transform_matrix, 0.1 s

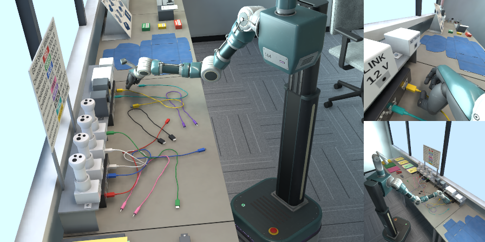R 413 -716 47, 43 -25 -87, -50 -87 0, 8, tips 17 30 106, 18 64 107, 6 43 74, -10 40 66, -21 39 60. Base. Camera 1247 1087 1168, -45 -69 -57, -82 57 -5
matrix: 0.750 -0.501 0.431 0.413 -0.433 -0.865 -0.253 -0.716 0.499 0.003 -0.866 0.047; gripper: 0.008; thumb: 0.017 0.030 0.106; index: 0.018 0.064 0.107; middle: 0.006 0.043 0.074; ring: -0.010 0.040 0.066; little: -0.021 0.039 0.060
base: 0.000 0.000 0.000

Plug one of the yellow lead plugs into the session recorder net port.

matrix: 0.751 -0.502 0.430 0.416 -0.433 -0.865 -0.252 -0.717 0.499 0.003 -0.867 0.042; gripper: 0.009; index: 0.017 0.064 0.108; middle: 0.007 0.044 0.074; ring: -0.011 0.041 0.066
